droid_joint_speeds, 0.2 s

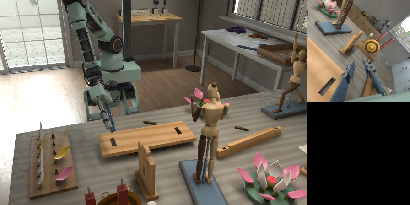R joints 55 39 34 125 -26 -32 -69, 622 -155 178, 87 4 -50, 44 -52 73, 30. Torso joints 375. Base. Camera 1578 -352 790, -82 33 -46, 37 93 2

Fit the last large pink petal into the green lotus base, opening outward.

[-0.52, 0.16, -0.42, -0.48, 1.27, -0.19, -0.26, 0.78, -0.001, 0.000, 0.000, 0.00]
